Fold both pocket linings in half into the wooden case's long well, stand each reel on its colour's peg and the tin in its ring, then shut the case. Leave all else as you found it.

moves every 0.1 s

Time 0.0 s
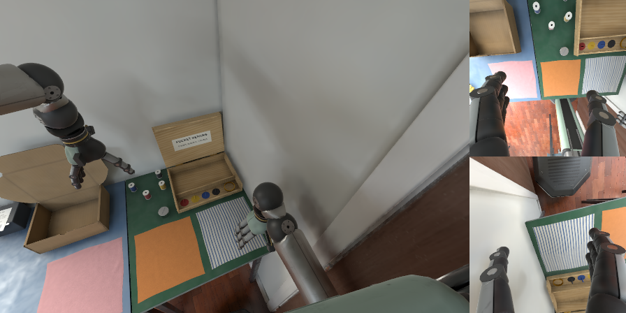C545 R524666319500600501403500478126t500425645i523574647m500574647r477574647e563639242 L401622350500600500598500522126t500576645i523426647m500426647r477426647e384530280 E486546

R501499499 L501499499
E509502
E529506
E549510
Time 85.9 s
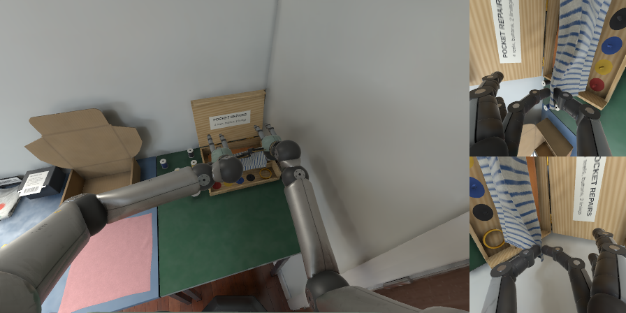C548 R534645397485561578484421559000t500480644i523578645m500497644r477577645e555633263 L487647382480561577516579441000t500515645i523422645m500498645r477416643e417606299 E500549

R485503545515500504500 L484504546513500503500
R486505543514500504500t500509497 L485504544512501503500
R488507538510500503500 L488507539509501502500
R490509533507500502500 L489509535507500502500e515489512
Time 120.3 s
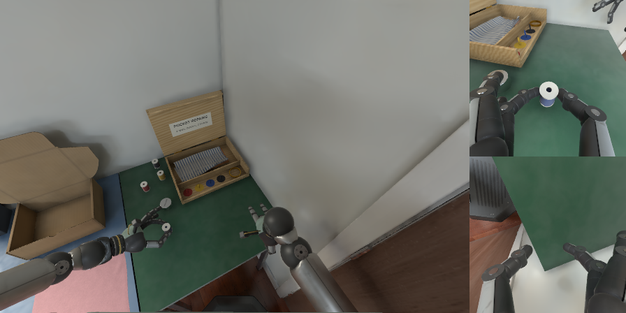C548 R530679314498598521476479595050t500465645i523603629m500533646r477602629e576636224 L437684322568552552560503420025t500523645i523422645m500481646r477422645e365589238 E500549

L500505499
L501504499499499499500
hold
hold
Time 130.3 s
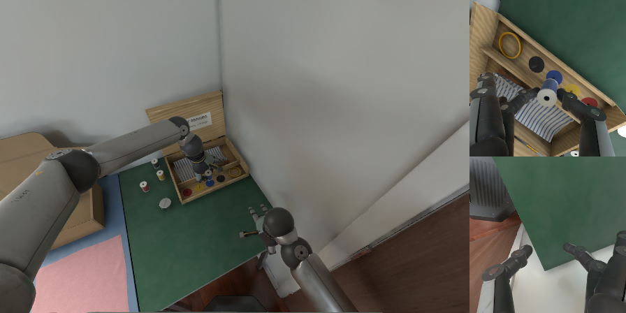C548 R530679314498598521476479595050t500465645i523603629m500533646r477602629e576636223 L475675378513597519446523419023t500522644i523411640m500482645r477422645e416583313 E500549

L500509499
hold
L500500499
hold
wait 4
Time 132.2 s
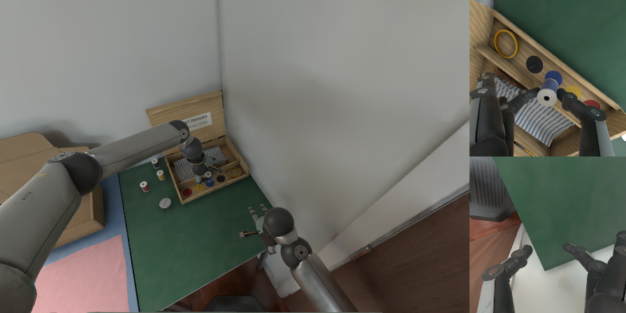C548 R530679314498598521476479595050t500465645i523603629m500533646r477602629e576636224 L474678378513597520446524419023t500522644i523411640m500482645r477422645e417585312 E500549

L500504499
L500505498
L500505498
L500504499
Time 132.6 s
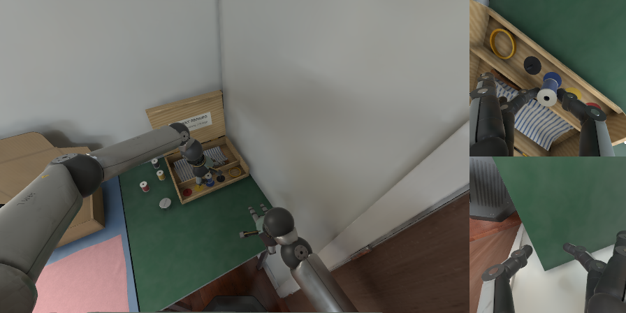C548 R530679314498598521476479595050t500465645i523603629m500533646r477602629e576636224 L474680378513597520446524419023t500522644i523411640m500482645r477422645e418586312 E500549

L500504500
L500504499
L500504499
L500504499
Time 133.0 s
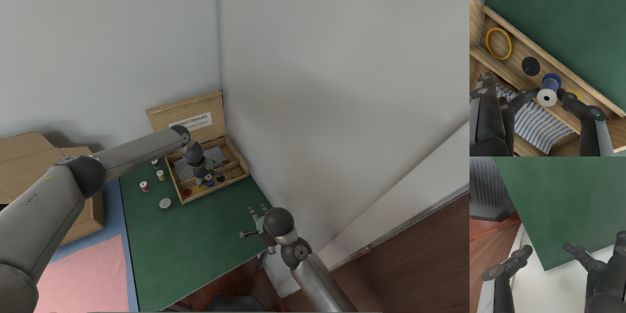C548 R530679314498598521476479595050t500465645i523603629m500533646r477602629e576636224 L474683378513597520446524419023t500522644i523411640m500482645r477422645e418587312 E500549

L500504499
L500504499
L500505499
L500505498
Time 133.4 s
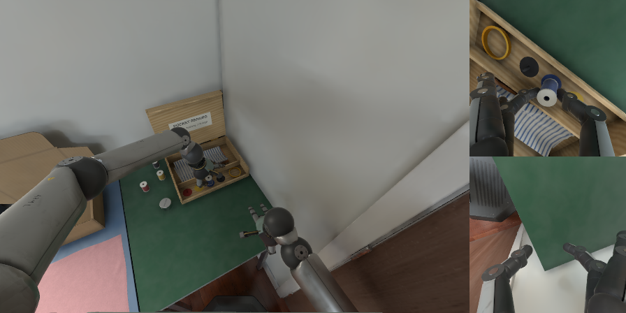C548 R530679314498598521476479595050t500465645i523603629m500533646r477602629e576636224 L474685379513597520446524419023t500522644i523411640m500482645r477422645e419588312 E500549

L500504498
L500502499
L500499499
hold
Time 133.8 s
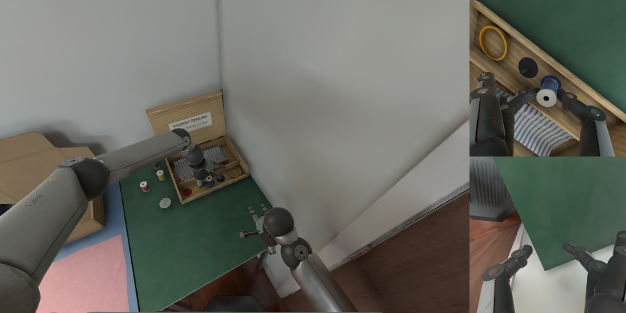C548 R530679314498598521476479595050t500465645i523603629m500533646r477602629e576636224 L474686379513597520446524419023t500522644i523411640m500481645r477422645e420588312 E500549

hold
hold
hold
hold
L500499498t500485494m500522491
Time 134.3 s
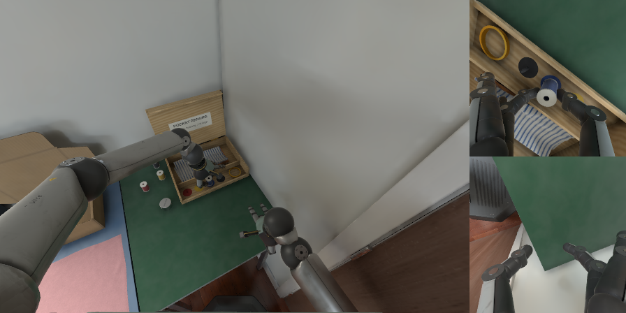C548 R530679314498598521476479595050t500465645i523603629m500533646r477602629e576636224 L474686379513597520446524419023t500522644i523411640m500481645r477422645e420588312 E500549

L500498498t500494498m500510497
L500497499t500501500m500501500
L500495499m500500499
L500491499t500501500m500500499
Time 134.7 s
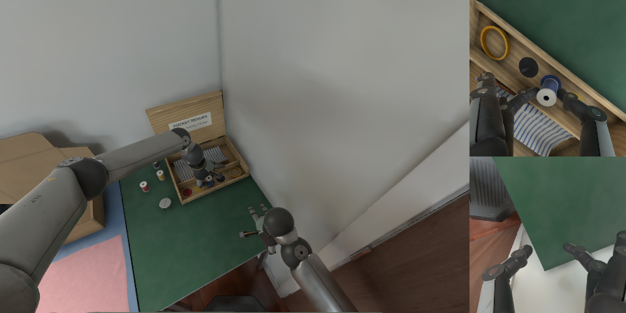C548 R530679314498598521476479595050t500465645i523603629m500533646r477602629e576636223 L474685378513597520446524419027t500524644i523411640m500480646r477422645e419588311 E500549

L500487499m500500499
L498481499501499500500t500502500m500499500
L493477498500498500500t500506500i500497498m500493501r500494497
L481478497500495501500t500512500i500493495m500487501r500485492
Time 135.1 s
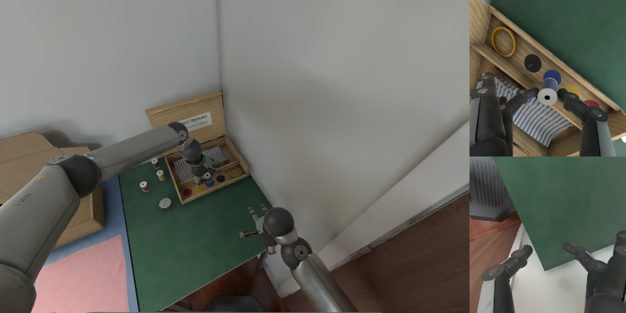C548 R530679314498598521476479595050t500465645i523603629m500533646r477602629e576636224 L473677378513597520447524418031t500526644i523411640m500478646r477421645e415585311 E500549

L470481496500491502500t500509500i500490492m500489501r500483491
L458486494500488502500i500492493r500484490
L451491494500486502500i500493494m500498500r500489492
L447496493499485503500i500493494r500493494e473494487
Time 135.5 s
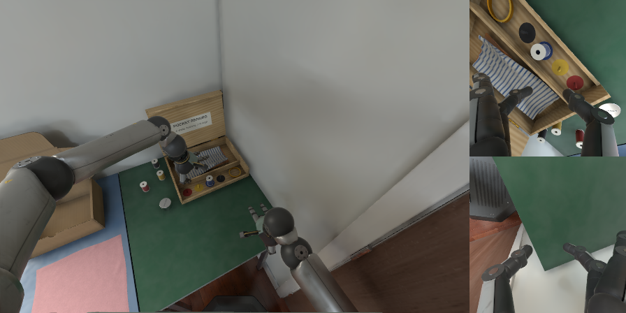C548 R530679314497598521476479595050t500465645i523603629m500533646r477602629e576636224 L455672377506597522461523411049t500534644i523405635m500467646r477402633e403583307 E500549

L448497494500485503500i500494495e476493488
L447498494500485503500i500494494r500497497
L449499493500486503500i500496496
L447499493500485503500i500496496r500496497
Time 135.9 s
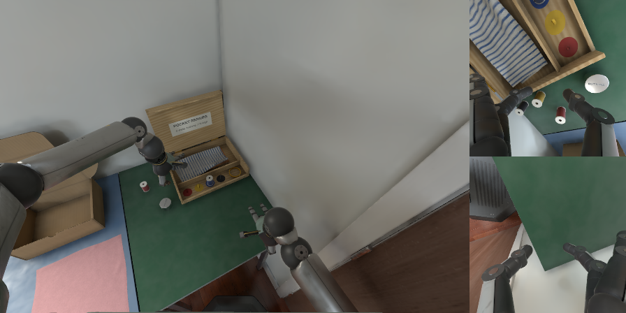C548 R530679314498598521476479595050t500465645i523603629m500533646r477602629e576636224 L432671375497597523481522404050t500534644i523400632m500467646r477400632e392580301 E500549

L448500493500485503500
L452503494500486502500i500496496r500498498
L455506495500487502500
L466512496500490502500
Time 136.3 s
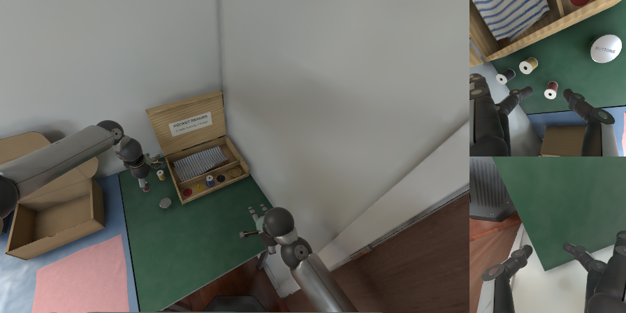C548 R530679314498598521476479595050t500465645i523603629m500533646r477602629e576636224 L411673373490597521502521402050t500534644i523401632m500467646r477398629e386580295 E500549

L475517497500492502500e501504499
L485516498500495502500e503503501
L492509498500497501500
L497504498
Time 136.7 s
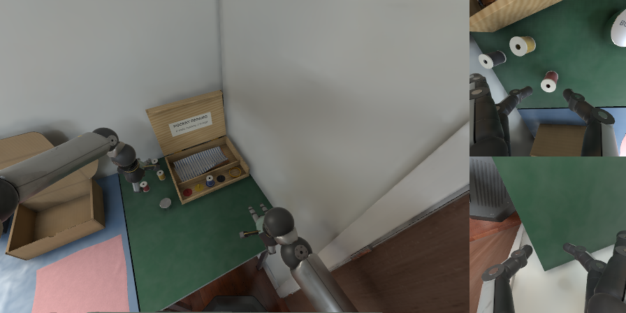C548 R530679314498598521476479595050t500465645i523603629m500533646r477602629e576636224 L402679372486597520510521403050t500534644i523401632m500467646r477398629e386581294 E500549

hold
L501499499
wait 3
L502498499
L503498500
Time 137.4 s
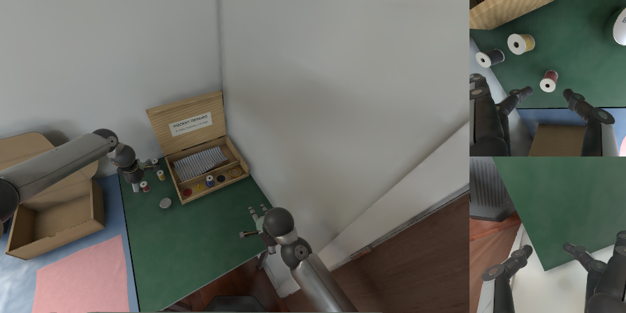C548 R530679314498598521476479595050t500465645i523603629m500533646r477602629e576636224 L402680372486597520510521403050t500534644i523401632m500467646r477398629e386581294 E500549

hold
hold
hold
L500502500t500497500i500496497m500503500
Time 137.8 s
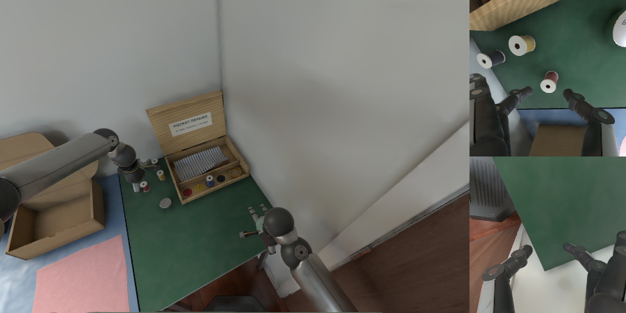C548 R530679314498598521476479595050t500465645i523603629m500533646r477602629e576636224 L402680372486597520510521403050t500534644i523401632m500467646r477398629e386582294 E500549

L500506501t500494500m500507500
L501511501t500491500m500510500
L501514501t500489500m500511500
L501514500t500497500i500501500m500506499
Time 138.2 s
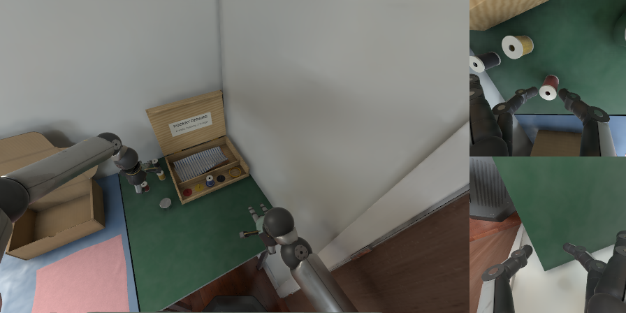C548 R530679314498598521476479595050t500465645i523603629m500533646r477602629e576636224 L402685373486597519510521403031t500526644i523398629m500478646r477398629e388584295 E500549

L501512499t500487497i500503503m500519494r500504504
L500507499t500499500i500499499m500501500r500499500
L500502499t500498500i500499499m500502500
Lt500488497i500502501m500519493r500501501
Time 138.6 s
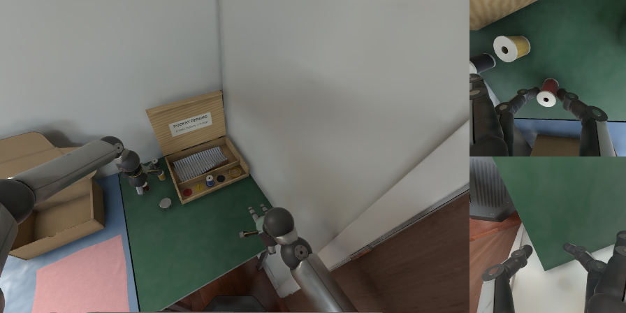C548 R530679314498598521476479595050t500465645i523603629m500533646r477602629e576636224 L402688373486597520510521403026t500524644i523400631m500480646r477398630e390586296 E500549

Lt500477491i500504503m500535482r500505504
Lt500474488i500505504m500539477r500508506
L501498499t500476489i500505503m500535480r500507506
L501492499t500477491i500503502m500533483r500506505
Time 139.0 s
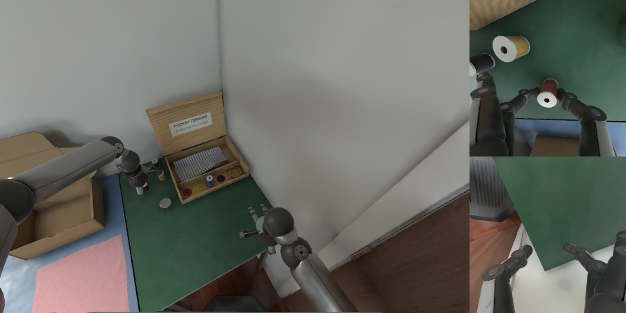C548 R530679314498598521476479595050t500465645i523603629m500533646r477602629e576636224 L402688373486597519510521403022t500522644i523410639m500482645r477406636e390586296 E500549

L501484499t500479492i500502501m500531485r500507504
L501474499m500530485
L503466499t500480492i500498499m500529486r500503502
L508461498t500481493m500528487
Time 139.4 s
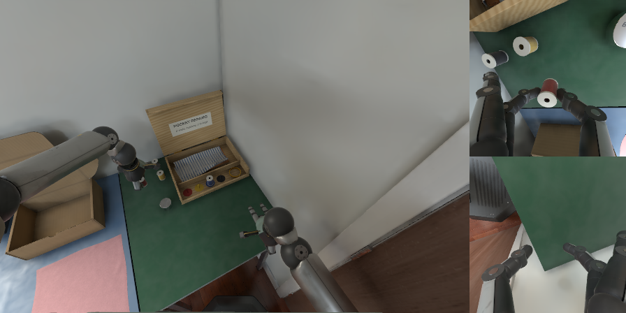C548 R530679314498598521476479595050t500465645i523603629m500533646r477602629e576636224 L403676373486597520510521403023t500522644i523414642m500482645r477415642e386582295 E500549

L514461497500501501500e495484503
L523463497500503501500m500527488e499485506
L530469495500503500500t500482493
L539479494499504500500e509492512
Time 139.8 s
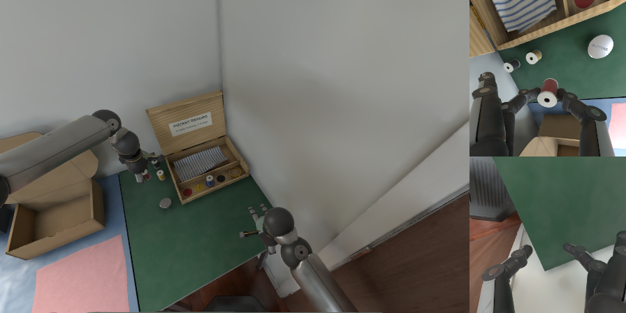C548 R530679314498598521476479595050t500465645i523603629m500533646r477602629e576636224 L414662371486597521506522403023t500522644i523411640m500482645r477413642e385576296 E500549

L546488493499505500500e514488518
L551495493500505500500m500526489e518483522
L553499491500505500500e522488522
L552501491499505500500e525490522
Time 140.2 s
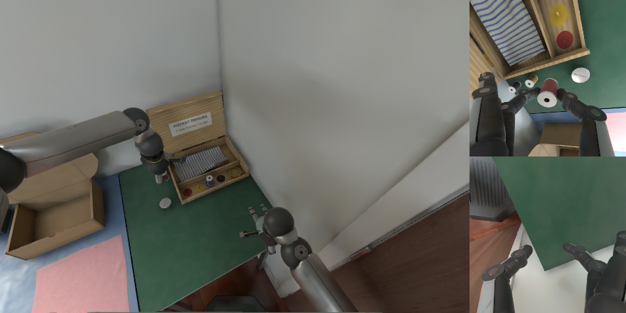C548 R530679314498598521476479595050t500465645i523603629m500533646r477602629e576636224 L435661368488597522498522402023t500522644i523411640m500482645r477413641e391570304 E500549

L550504492499505500500t500483494m500525489e528496521
L538511494500504500500e523505514
L525519495500503500500
L512524497t500484494m500524490
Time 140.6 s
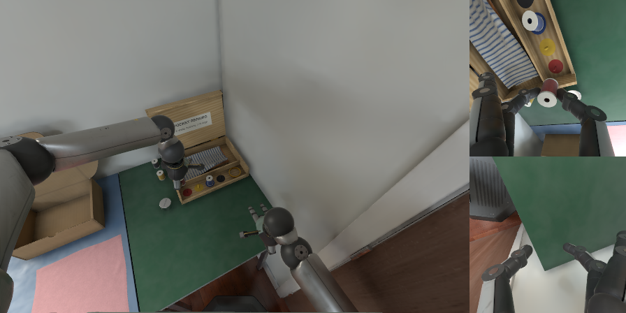C548 R530679314498598521476479595050t500465645i523603629m500533646r477602629e576636224 L450667366489597522493521403023t500522644i523411640m500482645r477413641e401571310 E500549

L505527498
L502524499
L501516499
L501509499
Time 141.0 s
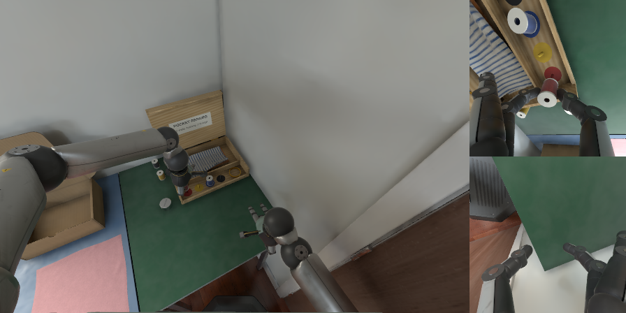C548 R530679314498598521476479595050t500465645i523603629m500533646r477602629e576636224 L451676366489597522493521402023t500522644i523411640m500482646r477413641e404577310 E500549

L501503499
hold
hold
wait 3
L500500499
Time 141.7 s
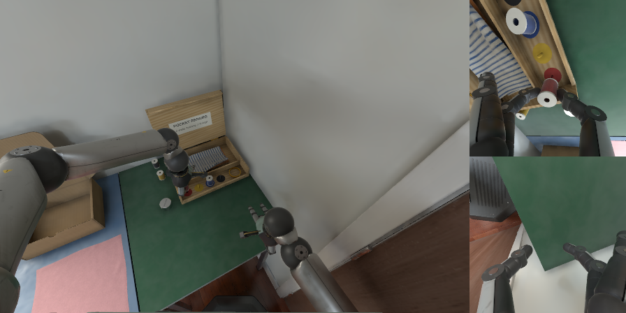C548 R530679314498598521476479595050t500465645i523603629m500533646r477602629e576636224 L451677366489597522493521403023t500522644i523411640m500482646r477413641e404577310 E500549

hold
L499499499
hold
hold
L501499499
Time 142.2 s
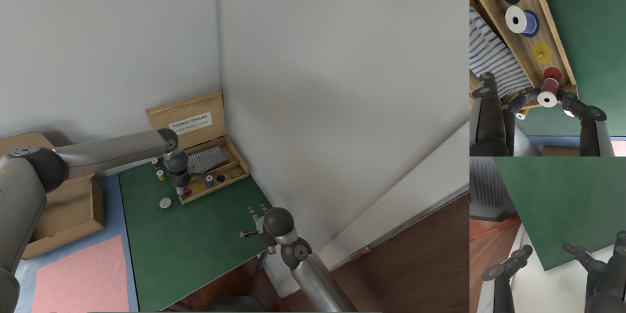C548 R530679314498598521476479595050t500465645i523603629m500533646r477602629e576636224 L450677366489597522493521403023t500522644i523411640m500482646r477413641e404577310 E500549

L502499500
L502500501
L501501500
L500502499
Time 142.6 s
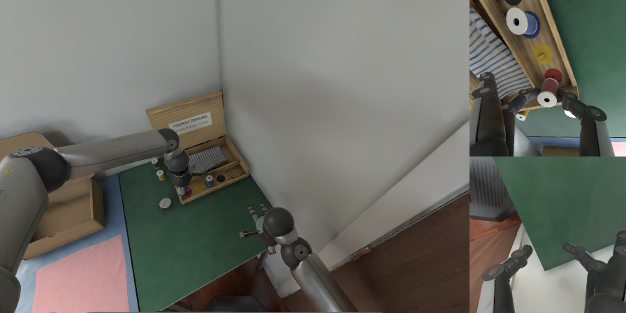C548 R530679314498598521476479595050t500465645i523603629m500533646r477602629e576636224 L451678366489597522493521403023t500522644i523411640m500482646r477413641e405578310 E500549

L500503499
L501504499
L501504499
L500504499
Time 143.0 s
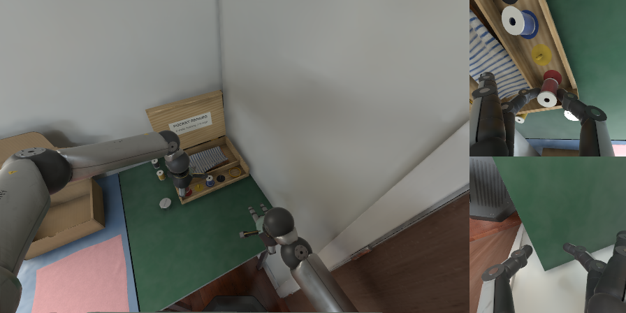C548 R530679314498598521476479595050t500465645i523603629m500533646r477602629e576636224 L451680366489597522493521403023t500522644i523411640m500482646r477413641e405579310 E500549

L500504499
L500504499
L500504499
L500504499
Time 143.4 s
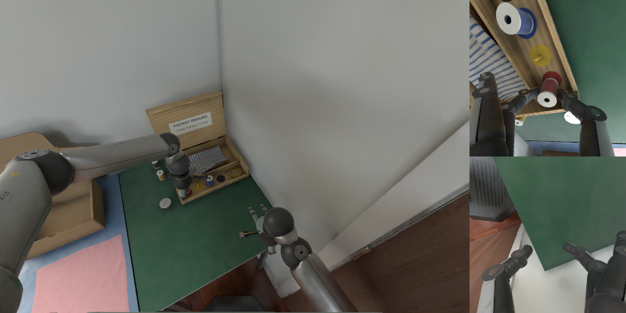C548 R530679314498598521476479595050t500465645i523603629m500533646r477602629e576636224 L451682366489597522493521403023t500522644i523411640m500482646r477413641e406580310 E500549

L501504499
L501504499
L500504499
L500504499
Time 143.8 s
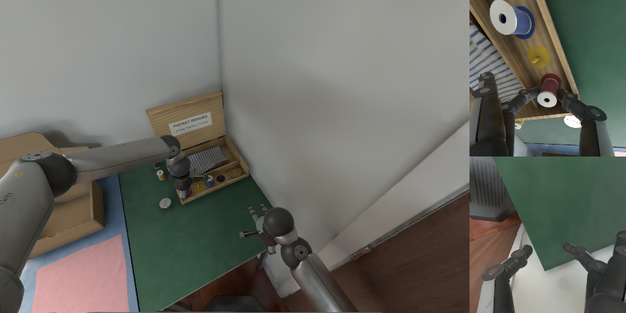C548 R530679314498598521476479595050t500465645i523603629m500533646r477602629e576636224 L451684366489597522493521403023t500522644i523411640m500482646r477413641e406581309 E500549

L500504499
L500504499e503499502
hold
Lm500523490
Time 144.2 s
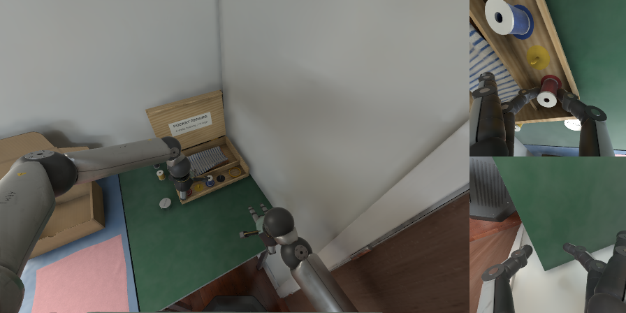C548 R530679314498598521476479595050t500465645i523603629m500533646r477602629e576636224 L451685367489597522493521403023t500522644i523411640m500482646r477413641e407581310 E500549

Lm500524490
hold
Lt500488496m500518493r500499499
Lt500496499m500506498r500499500
L501499499t500501500m500500501
L501497499m500499500r500499499
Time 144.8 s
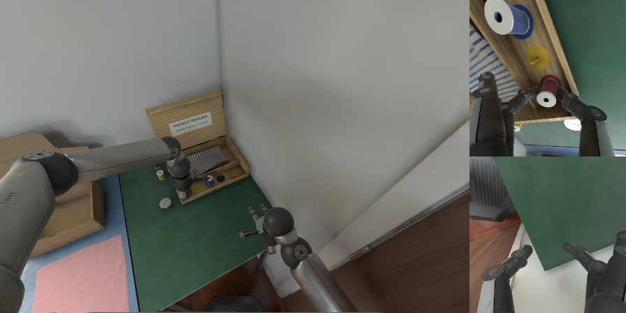C548 R530679314498598521476479595050t500465645i523603629m500533646r477602629e576636224 L451685367489597522493521403025t500523644i523411640m500480646r477414642e407581310 E500549

L500495499t500501500
L500491499t500501500m500500499r500501501
L500487499t500503500m500498500r500502502
L499481500501499499500t500508500i500495497m500492500r500495497
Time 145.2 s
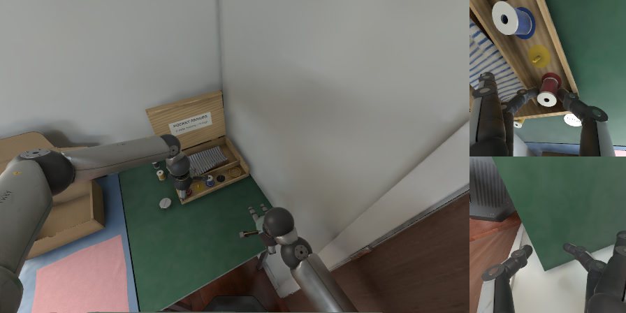C548 R530679314498598521476479595050t500465645i523603629m500533646r477602629e576636224 L451682366489597522493521403029t500525644i523411640m500479646r477414642e406579310 E500549

L497476502501498498500t500511500i500494496m500488500r500491494
L490477505502495495500t500508500i500494496r500489492
L484482508503492492500i500494495m500494500r500494495
L478487511505490490500i500495496r500496497
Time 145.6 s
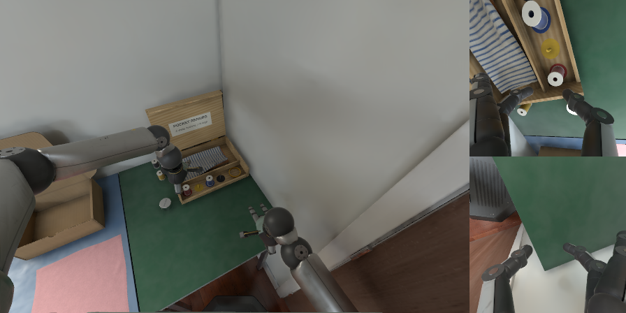C548 R530679314497598521476479595050t500465645i523603629m500533646r477602629e576636224 L447673369494597524502524403049t500534644i523405636m500468646r477406636e398576307 E500549

L476491513506489488500i500493494r500496496
L476496513506488488500i500494495
L477498513506488488500
L477498513507487487500r500495496e479500480
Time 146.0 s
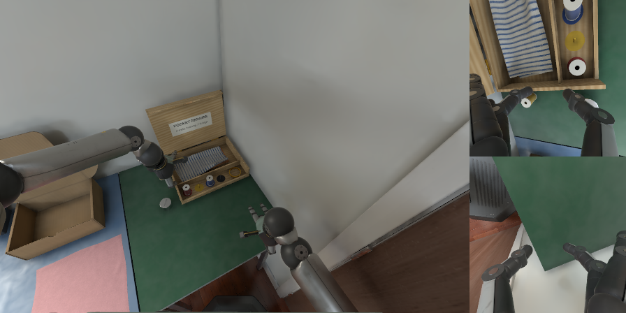C548 R530679314498598521476479595050t500465645i523603629m500533646r477602629e576636224 L437671375506594532524530408050t500534644i523398630m500467646r477406636e387576298 E500549

L476499512507487487500
L477499512507488487500r500496497
L478500512506488488500r500496497
L477503512506488488500r500496496
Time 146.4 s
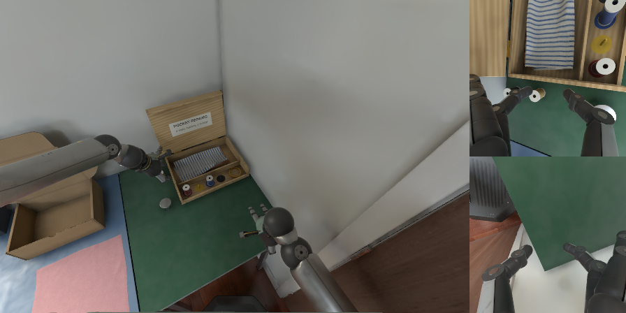C548 R530679314498598521476479595050t500465645i523603629m500533646r477602629e576636224 L427671382517589543547531417050t500534644i523398629m500467646r477402633e380577290 E500549

L480507512506490489500
L481514510505492492500r500496496
L484518509504493494500r500496496
L489516506502495496500r500496496
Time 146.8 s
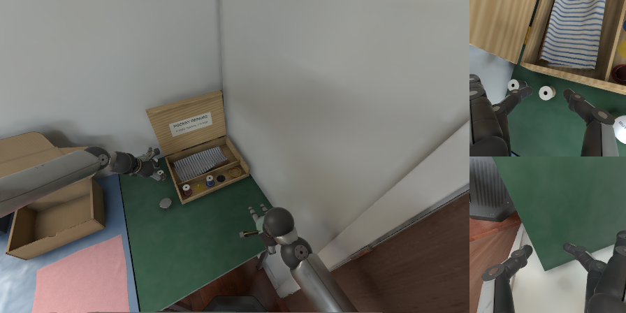C548 R530679314498598521476479595050t500465645i523603629m500533646r477602629e576636224 L418677387522583551561529426050t500534644i523398629m500467646r477402633e379582286 E500549

L493511503502497498500
L498505501501499499500
L500501499
Lr500496496
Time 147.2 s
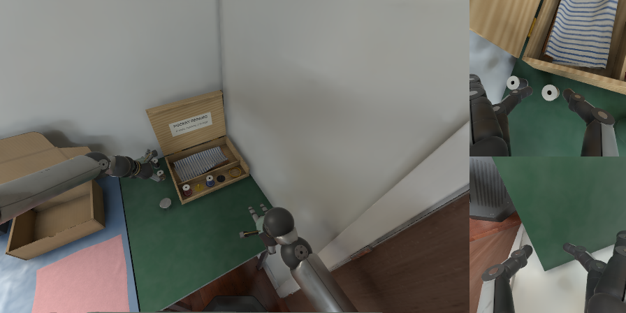C548 R530679314498598521476479595050t500465645i523603629m500533646r477602629e576636224 L416681388523582553563529428050t500534644i523398629m500467646r477402633e380584286 E500549

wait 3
Lr500496496
L502498500
hold
hold
Lr500496496
hold
L501501499t500497501m500503501r500495495
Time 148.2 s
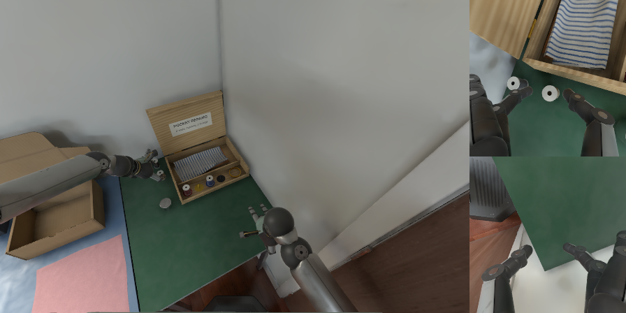C548 R530679314498598521476479595050t500465645i523603629m500533646r477602629e576636224 L416680388523582553563529428050t500534644i523398629m500467646r477403634e380584287 E500549

L500504499t500494501m500506501
L500508499t500491500m500510500
L500513500t500489500m500511500
L500515500t500492498i500501501m500512497r500496497
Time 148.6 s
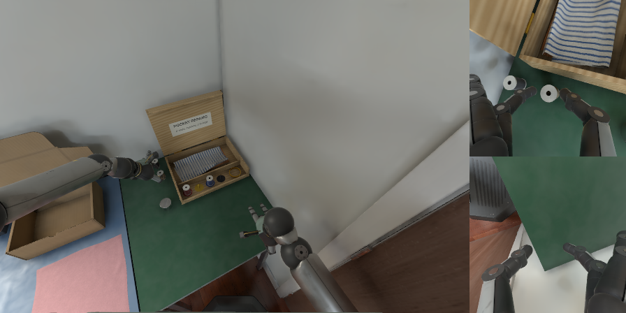C548 R530679314498598521476479595050t500465645i523603629m500533646r477602629e576636224 L416684389523582553563529428034t500527645i523398629m500476647r477402633e382586287 E500549

L500513499t500499500i500500499m500501500r500495496e507505505
L501509499t500498499m500503499
L501505499t500488496i500501501m500519493r500500499
Lt500477491i500503502m500534483r500504503
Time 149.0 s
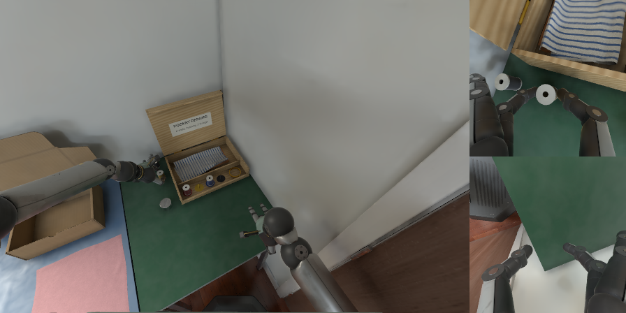C548 R530679314498598521476479595050t500465645i523603629m500533646r477602629e576636224 L416689389523582553563529428026t500523644i523401632m500480646r477399631e384588289 E500549

Lt500471487i500505504m500541476r500507505
Lt500473488i500507505m500539478r500506505
Li500506505m500537480r500504503
L500495499t500476489i500507505m500535481
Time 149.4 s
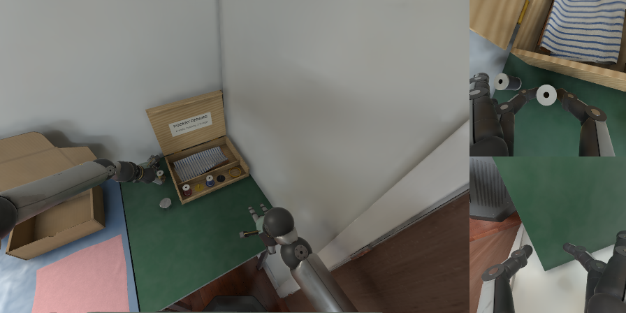C548 R530679314498598521476479595050t500465645i523603629m500533646r477602629e576636224 L416689389523582553563529428023t500522644i523407637m500482645r477409639e384588289 E500549

L500488499t500477490i500507504m500534483r500501501
L501478500i500504502m500533484r500501501
L501468499t500478491i500504502m500532484
L503462498i500506503
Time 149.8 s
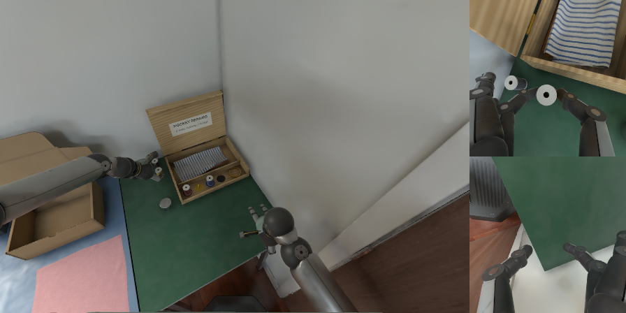C548 R530679314498598521476479595050t500465645i523603629m500533646r477602629e576636224 L416681388523582553564529428023t500522644i523413641m500482645r477411640e380584287 E500549

L507461497m500531485
L517469494500498500500t500479491i500505503e492486497
L529479490500497500500i500505502e497492500
L541490486500496500500e502501502
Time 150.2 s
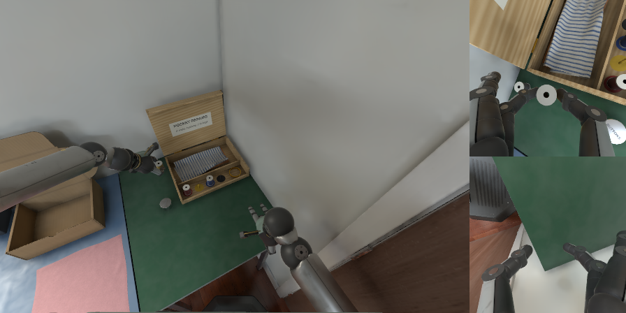C548 R530679314498598521476479595050t500465645i523603629m500533646r477602629e576636224 L423668386521582554565529430023t500522644i523420644m500482645r477411640e376578285 E500549

L547496484500495500500e507507506
L551499482500495500500e511510509
L554500481500495500500e514512511
L550501482500495500500e517513513
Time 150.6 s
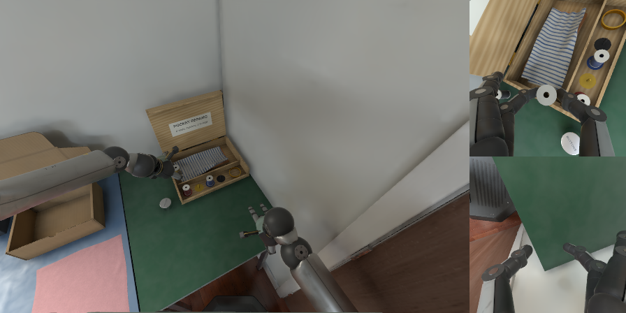C548 R530679314498598521476479595050t500465645i523603629m500533646r477602629e576636224 L444667379517582555570529435023t500522644i523423645m500482645r477411640e380582288 E500549

L549503483500495500500
L539508487500496500500e520522508
L528516490500497500500e518526501
L514519494e513524496
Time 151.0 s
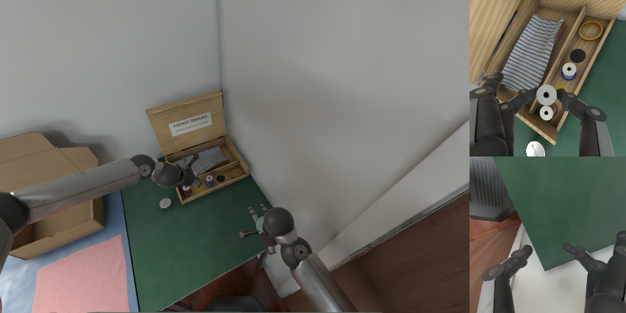C548 R530679314498598521476479595050t500465645i523603629m500533646r477602629e576636224 L460672373514582556574529440023t500522644i523423645m500482645r477411640e388591291 E500549

L506517497m500530486e508518495
L501512499
L501506499
hold
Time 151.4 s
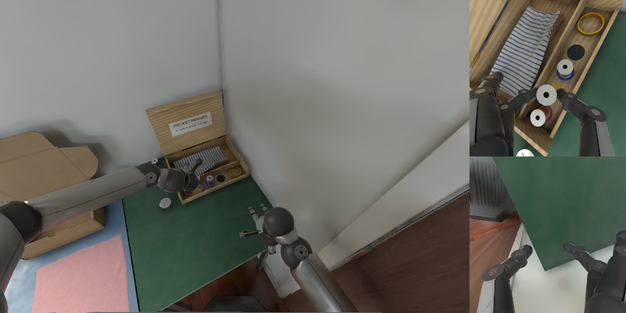C548 R530679314498598521476479595050t500465645i523603629m500533646r477602629e576636224 L462677372513582556575529440023t500522644i523423645m500482645r477411640e390596289 E500549

hold
L500499499
hold
hold
hold
hold
L500499499
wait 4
L502500500
